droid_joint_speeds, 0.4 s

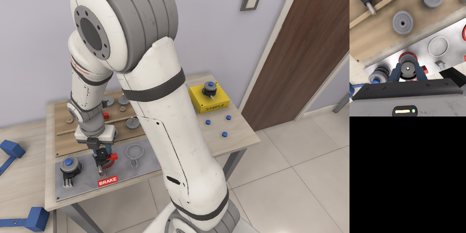R joints -2 23 128 -1 29 52, 460 11 949, 0 0 -100, -76 -65 1, 36. Torso joints 553. Base. Camera 50 155 1594, 39 -52 -76, -74 -66 6

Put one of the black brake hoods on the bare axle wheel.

[0.00, 0.13, 0.02, 0.00, -0.14, 0.00, 0.77, 0.000, 0.000, 0.000, 0.000]
